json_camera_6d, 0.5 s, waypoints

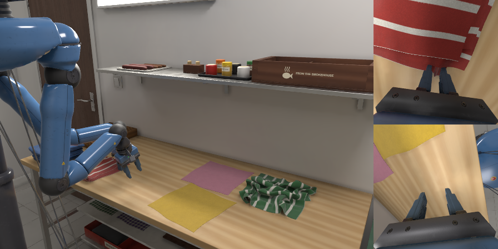R -241 214 1380, 20 81 56, -72 51 -47, 48. L -349 231 1644, 1 95 30, 60 -25 76, 21. Base. Camera 724, -2 -95 -30
{"right": {"position": [-0.241, 0.214, 1.380], "rotation": [0.662, 0.308, -0.683, -0.722, 0.506, -0.472], "gripper": 0.048}, "left": {"position": [-0.349, 0.231, 1.644], "rotation": [-0.801, -0.168, 0.574, 0.598, -0.249, 0.762], "gripper": 0.021}, "base": [0.000, 0.000, 0.000]}

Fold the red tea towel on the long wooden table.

{"right": {"position": [-0.241, 0.214, 1.380], "rotation": [0.662, 0.308, -0.683, -0.722, 0.505, -0.472], "gripper": 0.048}, "left": {"position": [-0.350, 0.233, 1.645], "rotation": [-0.801, -0.168, 0.574, 0.598, -0.249, 0.762], "gripper": 0.015}, "base": [0.000, 0.000, 0.000]}
